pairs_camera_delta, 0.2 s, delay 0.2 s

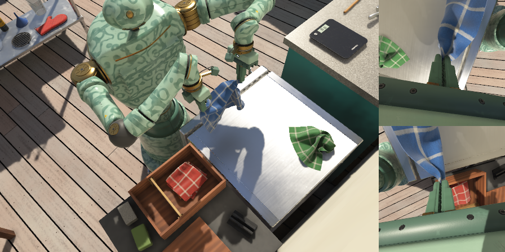R 47 -68 1065, 28 55 78, 59 54 -59, 2. L 194 -181 1107, 6 71 70, -61 -53 59, 3. Base. Camera 1177, -10 -48 -87

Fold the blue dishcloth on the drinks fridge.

R: position x=-3 y=-3 z=-3 rotation rx=-0.1 ry=+0.1 rz=+0.2 grip=-2 | L: position x=-3 y=-2 z=-4 rotation rx=+0.1 ry=+0.6 rz=+0.4 grip=-3 | base forward=+0 left=+0 turn_left=+0.0
